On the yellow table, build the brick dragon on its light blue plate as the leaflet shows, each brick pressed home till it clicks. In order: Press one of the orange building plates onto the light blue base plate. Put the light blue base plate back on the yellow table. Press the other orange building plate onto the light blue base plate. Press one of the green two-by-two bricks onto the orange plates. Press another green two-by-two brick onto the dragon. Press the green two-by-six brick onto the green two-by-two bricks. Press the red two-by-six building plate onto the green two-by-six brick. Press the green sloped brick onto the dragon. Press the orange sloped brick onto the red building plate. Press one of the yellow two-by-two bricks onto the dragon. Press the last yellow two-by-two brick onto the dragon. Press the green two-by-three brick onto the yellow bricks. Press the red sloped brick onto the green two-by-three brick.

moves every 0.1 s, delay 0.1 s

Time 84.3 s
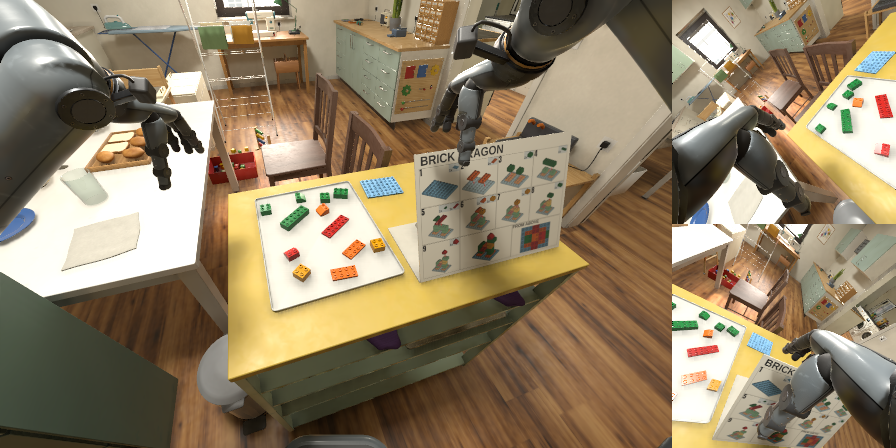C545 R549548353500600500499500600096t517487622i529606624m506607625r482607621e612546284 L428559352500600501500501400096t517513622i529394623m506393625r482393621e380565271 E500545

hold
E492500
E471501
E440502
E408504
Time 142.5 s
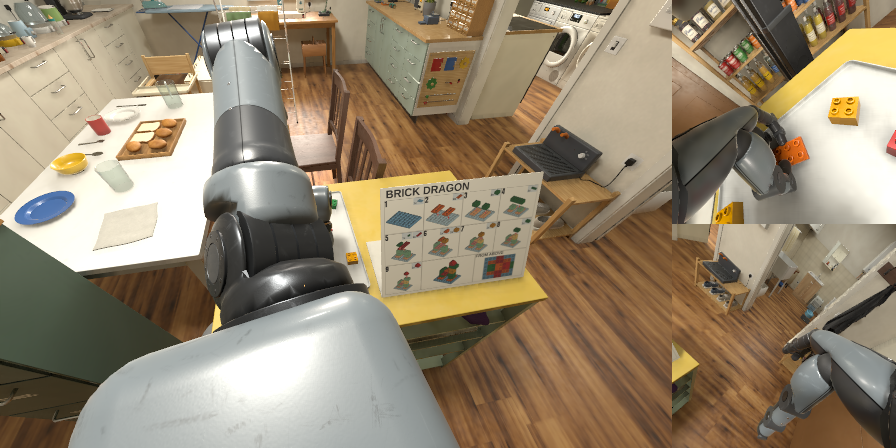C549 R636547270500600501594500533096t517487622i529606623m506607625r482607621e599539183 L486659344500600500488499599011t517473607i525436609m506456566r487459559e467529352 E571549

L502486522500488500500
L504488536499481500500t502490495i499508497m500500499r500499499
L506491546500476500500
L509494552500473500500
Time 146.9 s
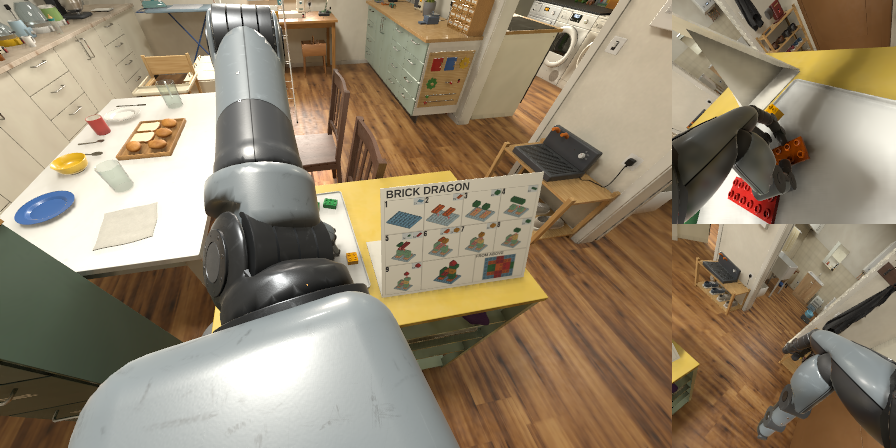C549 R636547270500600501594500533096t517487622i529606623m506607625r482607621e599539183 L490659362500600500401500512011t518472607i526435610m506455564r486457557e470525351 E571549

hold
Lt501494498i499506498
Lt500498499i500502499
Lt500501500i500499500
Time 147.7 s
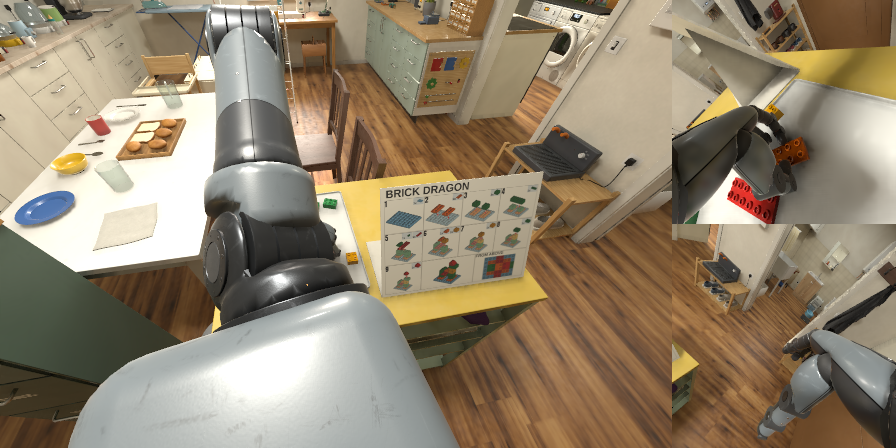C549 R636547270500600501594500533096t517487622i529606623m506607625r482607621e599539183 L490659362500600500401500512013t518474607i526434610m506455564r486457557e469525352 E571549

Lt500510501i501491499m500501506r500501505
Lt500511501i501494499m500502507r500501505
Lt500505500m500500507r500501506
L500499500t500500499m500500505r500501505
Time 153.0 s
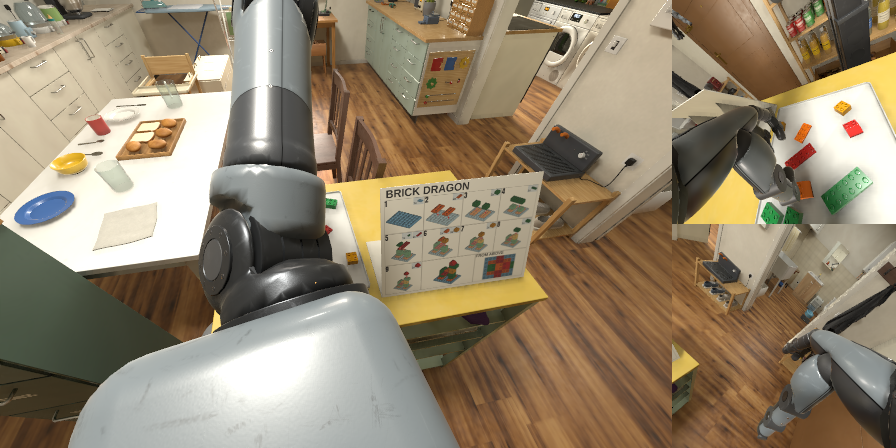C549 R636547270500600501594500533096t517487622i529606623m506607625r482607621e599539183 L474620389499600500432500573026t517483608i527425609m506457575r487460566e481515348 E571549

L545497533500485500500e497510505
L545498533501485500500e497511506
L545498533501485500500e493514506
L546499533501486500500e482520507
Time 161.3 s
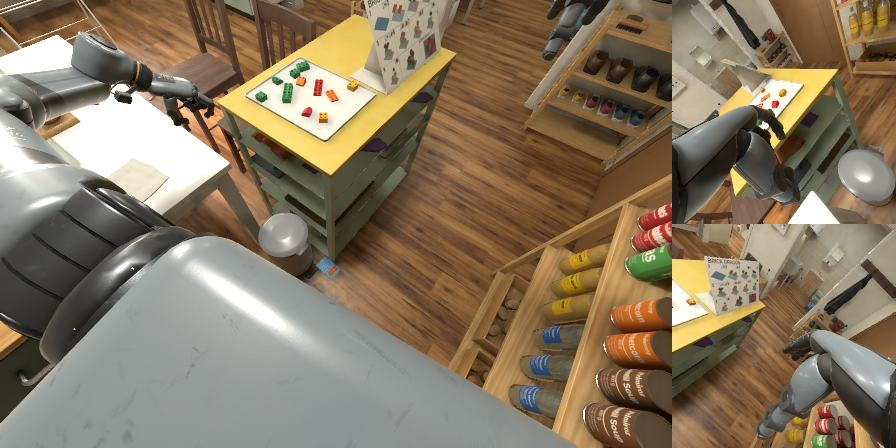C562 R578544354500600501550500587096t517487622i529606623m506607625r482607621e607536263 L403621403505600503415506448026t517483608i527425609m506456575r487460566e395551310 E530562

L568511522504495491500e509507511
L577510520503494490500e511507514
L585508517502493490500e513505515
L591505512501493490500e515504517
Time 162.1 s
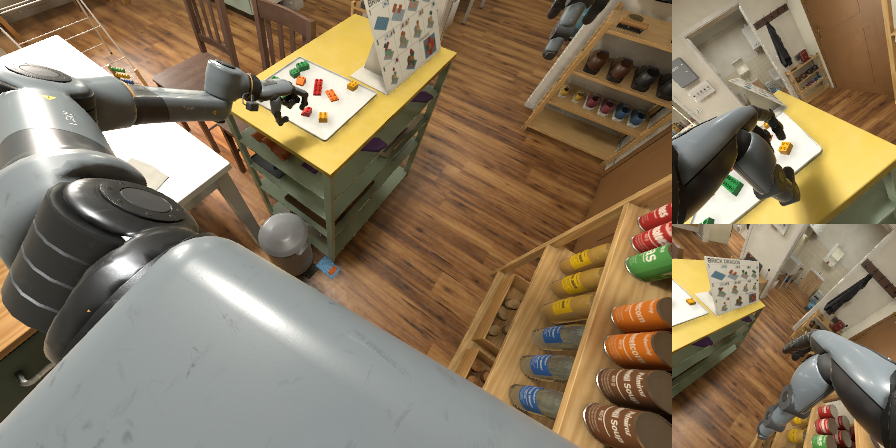C562 R578544354500600501550500587096t517487622i529606623m506607625r482607621e607536263 L472627415531595509430529434026t517483608i527425609m506456575r487460566e406554323 E530562

L587494472494492496500e523492519
L578494464493492499500e524489518
L566495459493493502500e523485516
L554497455494493504500e525483516
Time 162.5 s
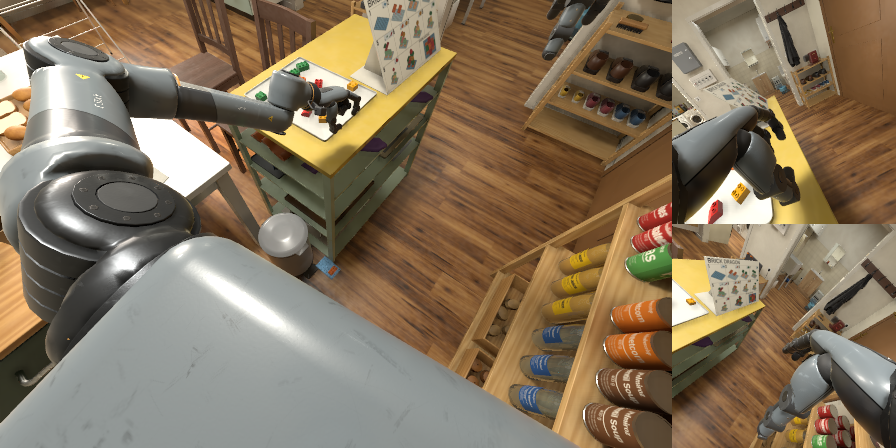C562 R578544354500600501550500587096t517487622i529606623m506607625r482607621e607536263 L510626404536593504441526424026t517483608i527425609m506456575r487460566e416551332 E530562

L541498455494493507500
Re501498498 L529498456495494509500e523479511
L517502456497495510500e520480508
L508500461498495511500e517479506
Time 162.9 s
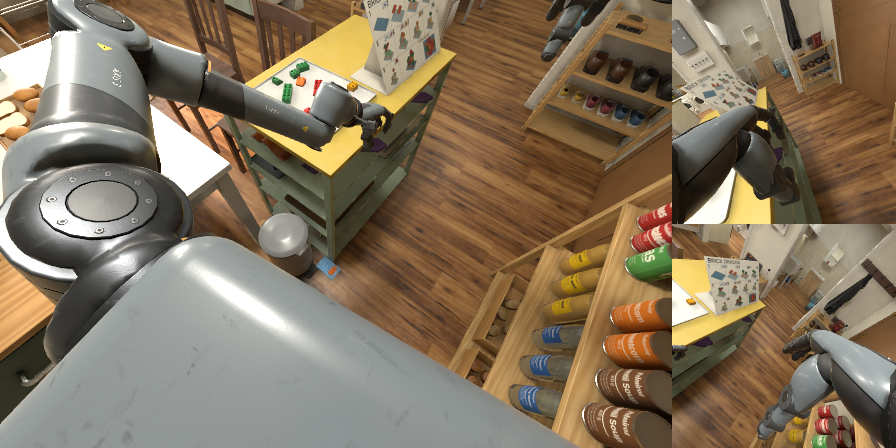C562 R577544354500600501550500587096t517487622i529606623m506607625r482607621e607535263 L529625385527596498447514416026t517483608i527425609m506456575r487460566e427543337 E530562

L502499466499495511500e517479505
L496500471500495511500e517480504
L493501477500496510500e513484502
L492500482501497508500e510486501
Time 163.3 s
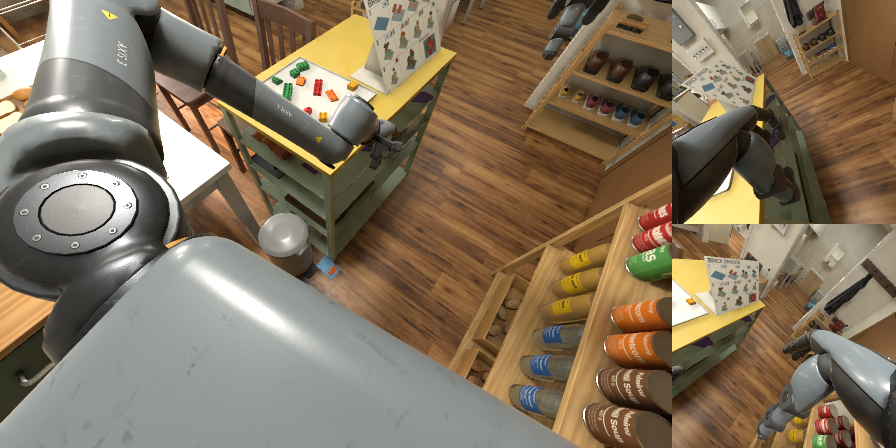C562 R578544354500600501550500587096t517487622i529606623m506607625r482607621e607535263 L529626370512599499453504412026t517483608i527425609m506456575r487460566e434535340 E530562

L493499487501498506500e507489500
L495499492501499504500e505492500
L497500496500499503500
hold
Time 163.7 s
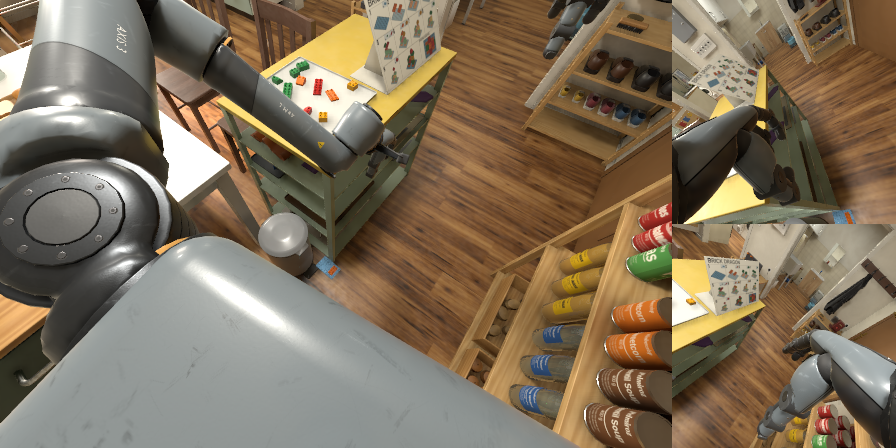C562 R578543354500600501550500587096t517487622i529606623m506607625r482607621e607535263 L526625364503600500456501410026t517483608i527425609m506456575r487460566e437530340 E530562

hold
hold
L500500500
R500502500 L500502500
R500506500e500508501 L500506500e499507500
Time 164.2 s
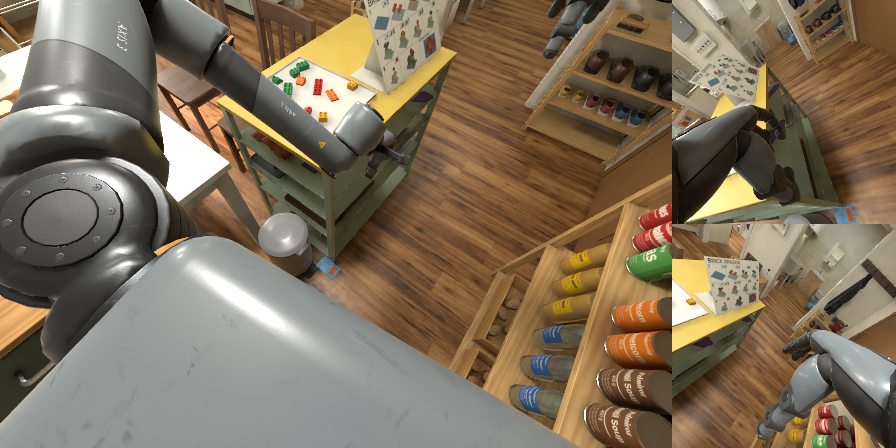C562 R578543354500600501550500587096t517487622i529606623m506607625r482607621e607535263 L526625363502600500456501410026t517483608i527425609m506456575r487460566e437529340 E530562

R500510500e500513501 L500510500e499511500
R500513500e500514501 L500513500e499513499
R500515500e500515500 L500515500e499515499
R500518499e500519500 L500518499e499519500
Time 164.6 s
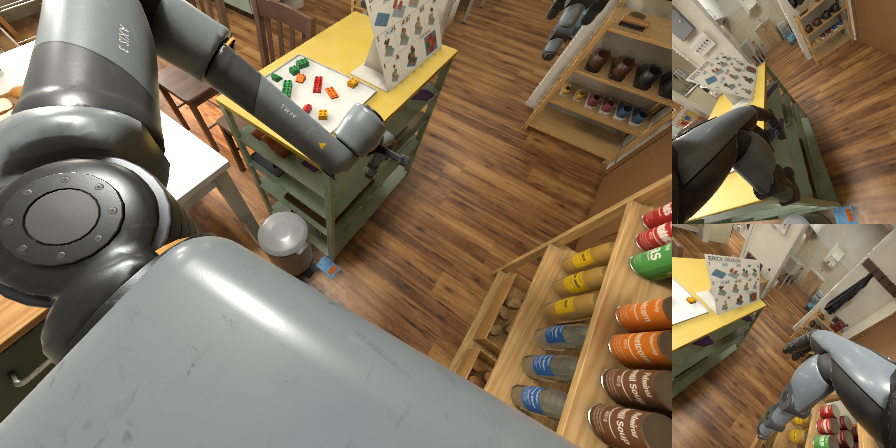C562 R578544354500600501550499587096t517487622i529606623m506607625r482607621e607536263 L526626363502600500456501410026t517483608i527425609m506456575r487460566e437530340 E530562

R500520499e500521500 L500520500e500520500
R500525500e501523500 L500524500e500523501
R500525500e501522499 L500525500e501523501
R500523500e501521499 L500523500e500521500
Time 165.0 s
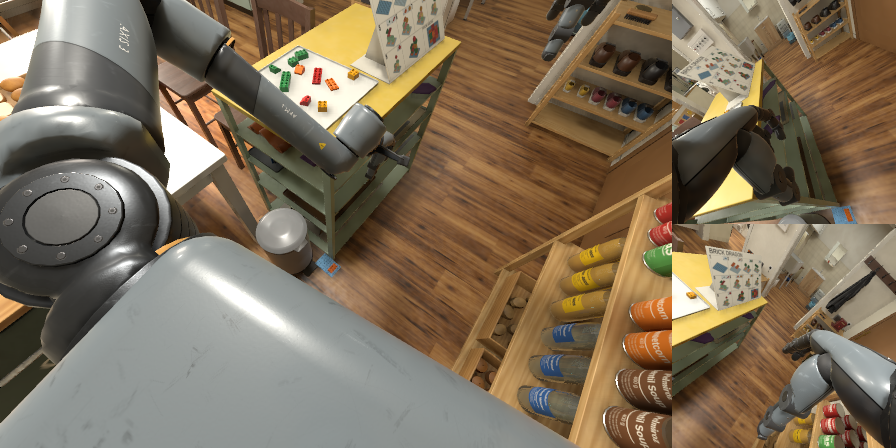C562 R578545354500600501550500587096t517487622i529606623m506607625r482607621e607536263 L526626363502600500456501410026t517483608i527425609m506456575r487460566e437530340 E530562

R500523500e500522500 L500523500e500522500
R500523500e500523500 L500523499e499523500
R500522500e500523500 L500522500e499522500
R500521500e500522500 L500521500e499521500
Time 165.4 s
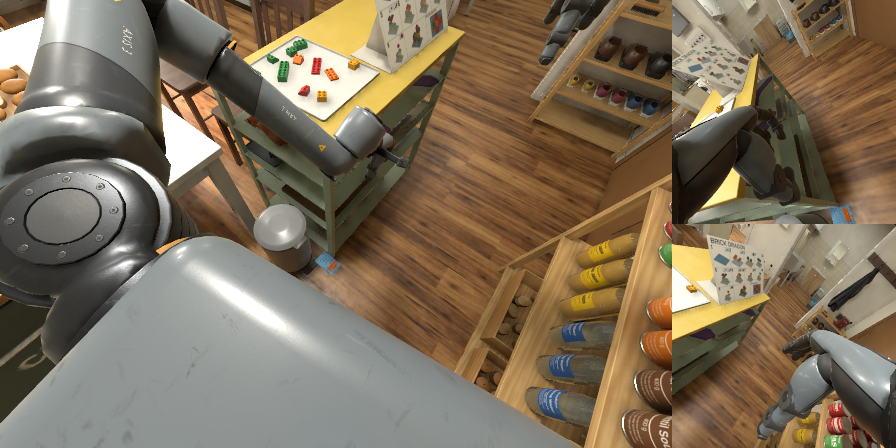C562 R578545354500600501550500587096t517487622i529606623m506607625r482607621e607536263 L526627363502600500456501410026t517483608i527425609m506456575r487460566e438531340 E530562

R500521500e500521500 L500521500e499521500
R500521499e500521500 L500521500e499521500
R500520499e500521500 L500520500e499521500
R500519500e500520500 L500519500e499519500
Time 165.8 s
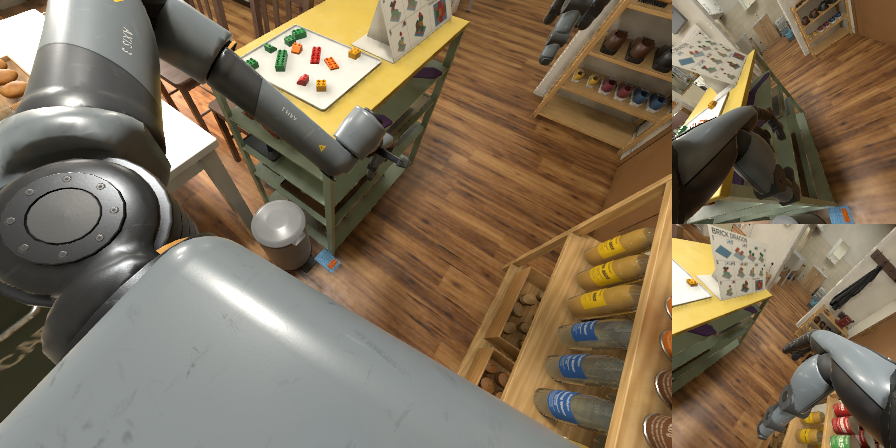C562 R578545354500600501550500587096t517487622i529606623m506607625r482607621e607536263 L526627363502600500456501410026t517483608i527425609m506456575r487460566e438531340 E530562

R500519500e500519500 L500519499e500519500
R500519500e500519500 L500519500e500519500
R500519500e500519500 L500520500e500519500
R500520500e500520500 L500520500e499520500
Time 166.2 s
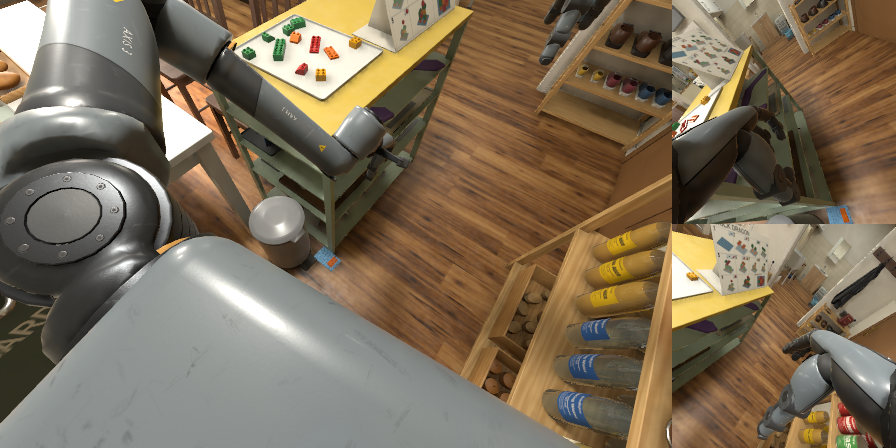C562 R578545354500600501550500587096t517487622i529606623m506607625r482607621e607537263 L526627363502600500456501410026t517483608i527425609m506456575r487460566e437531340 E530562

R500520500e500520500 L500519500e499520500
R500520500e500520500 L500519500e499519500
R500519499e500520500 L500520500e500519500
R500519499e500520500 L500520499e500520500
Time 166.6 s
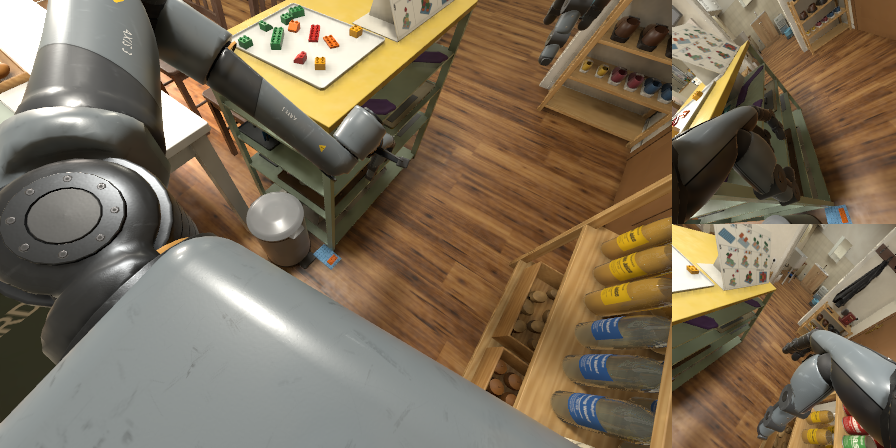C562 R578546354500600501550500587096t517487622i529606623m506607625r482607621e607537263 L526627363502600500456501410026t517483608i527425609m506456575r487460566e437531340 E530562

R500519500e500520500 L500519499e499520500
R500520500e500519500 L500520500e499519500
R500521500e500521500 L500521500e500520500
R500521500e500521500 L500521500e499521500
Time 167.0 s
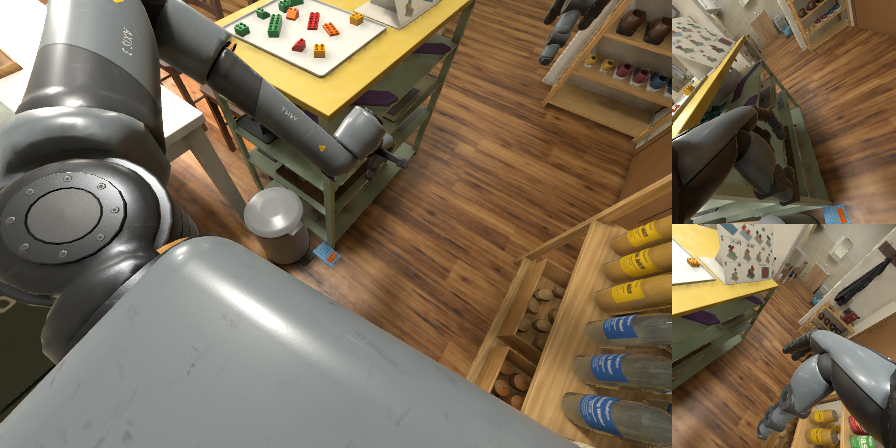C562 R578545354500600501550500587096t517487622i529606623m506607625r482607621e607537263 L526627363502600500456501410026t517483608i527425609m506456575r487460566e438531340 E530562

R500520500e500520500 L500519500e499520500
R500518500e500519500 L500519500e499518500
R499520499e500520500 L500520500e500519500
R499521500e500521500 L500521500e500521500
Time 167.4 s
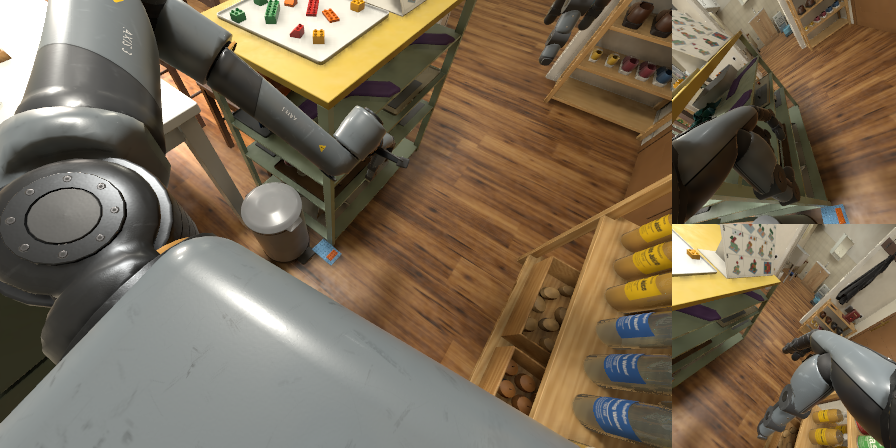C562 R578545354500600501550500587096t517487622i529606623m506607625r482607621e607537263 L526627363502600500456501410026t517483608i527425609m506456575r487460566e437531340 E530562

R500521500e500521500 L500521500e499521500
R500520500e500521500 L500521500e499521500
R500520500e500521500 L500520500e499520500
R500520500e500520500 L500519500e499519500
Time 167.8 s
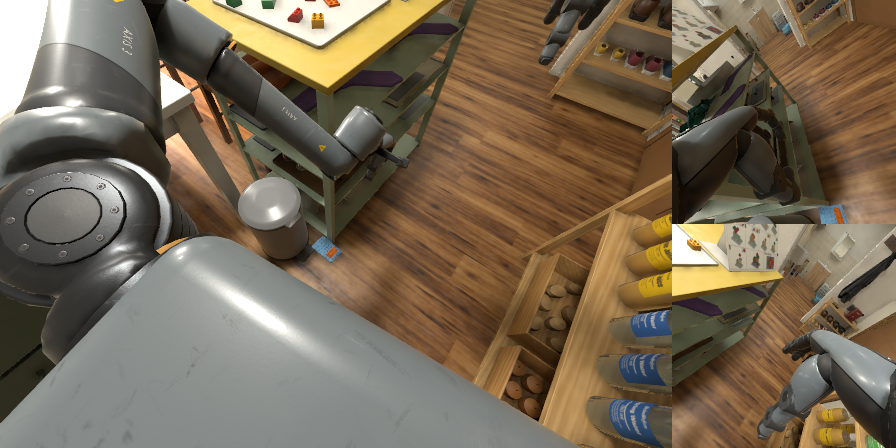C562 R578545354500600501550500587096t517487622i529606623m506607625r482607621e607537263 L526627363502600500456501410026t517483608i527425609m506456575r487460566e438531340 E530562

R500520500e500520500 L500519500e500519500
R500519499e500519500 L500519499e499519500
R500520499e500520500 L500520499e500520500
R500520500e500520500 L500520500e500520500
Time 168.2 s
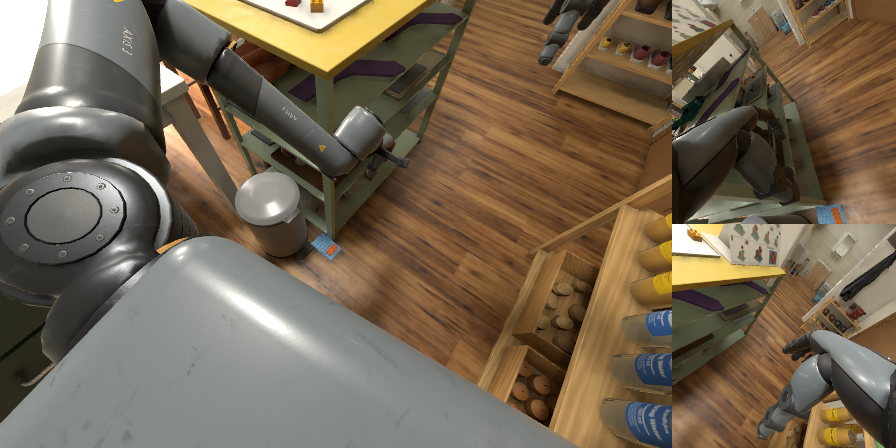C562 R577546354500600501550500587096t517487622i529606623m506607625r482607621e607537263 L526627363502600500456501410026t517483608i527425609m506456575r487460566e437531340 E530562

R500520500e500520500 L500520500e500520500
R500519500e500520500 L500520500e499520500
R500518500e500519500 L500519500e499519499
R500516500e499518501 L500515500e498517499
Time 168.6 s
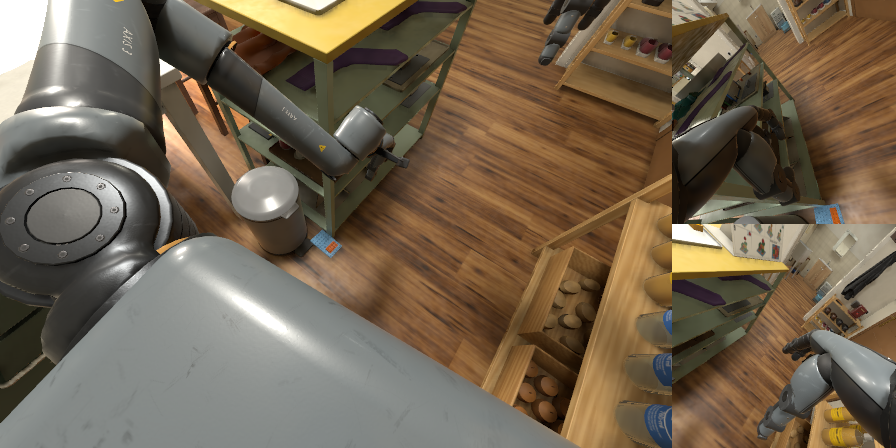C562 R578545354500600501550500587096t517487622i529606623m506607625r482607621e607537263 L526627363502600500456501410026t517483608i527425609m506456575r487460566e437531340 E530562

R500512500e499515501 L500512500e498514499
R500508500e499510501 L500508500e499509499
R500505499e500506500 L500505500
hold
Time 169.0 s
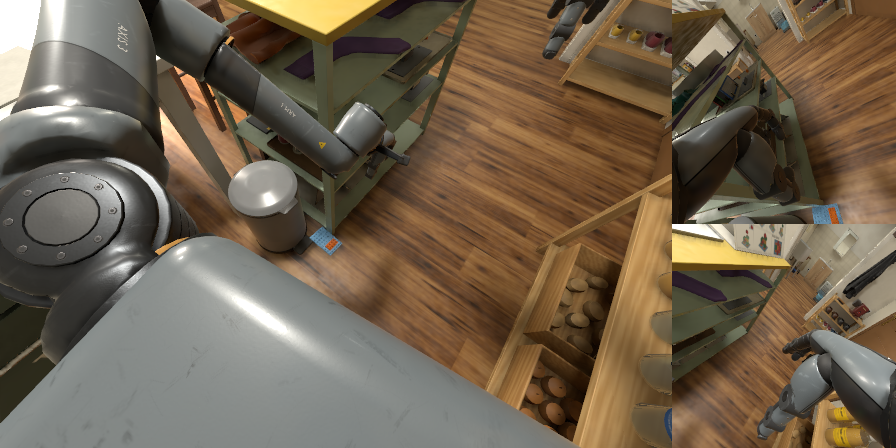C562 R578543354500600501550500587096t517487622i529606623m506607625r482607621e607535264 L526625363502600500456501410026t517483608i527425609m506456575r487460566e437530340 E530562

hold
R500501500
hold
L500501500
hold
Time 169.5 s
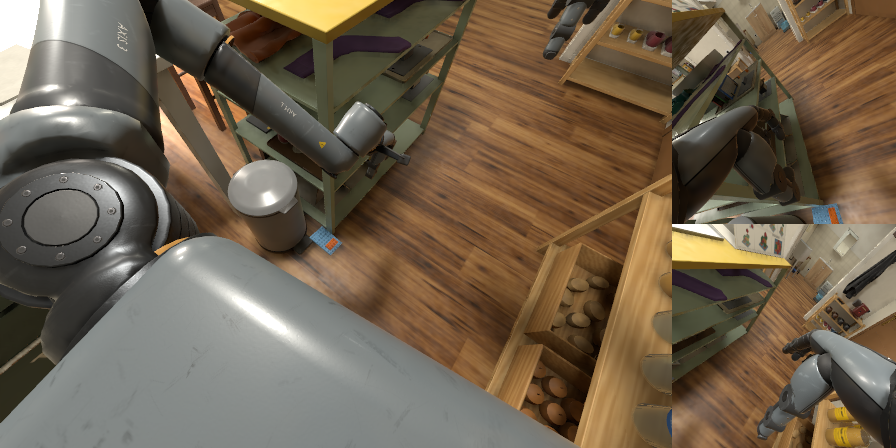C562 R578544354500600501550500587096t517487622i529606623m506607625r482607621e607536263 L526625363502600500456501410026t517483608i527425609m506456575r487460566e437529340 E530562

R500503500 L500503499
R500507500e500507500 L500507499e499508500
R500512500e500513500 L500512500e499513499
R500517500e500518500 L500517500e499517499
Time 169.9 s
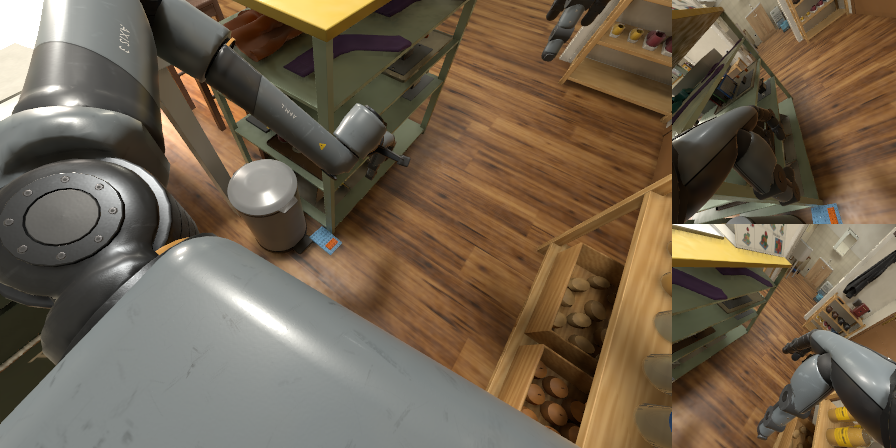C562 R578544354500600501550500587096t517487622i529606623m506607625r482607621e607535264 L526626363502600500456501410026t517483608i527425609m506456575r487460566e437529340 E530562

R500521500e500521500 L500520500e499521500
R500524500e501523500 L500525500e500524501
R499527500e501524499 L500527501e501524501
R500526500e501524499 L500526500e501524501
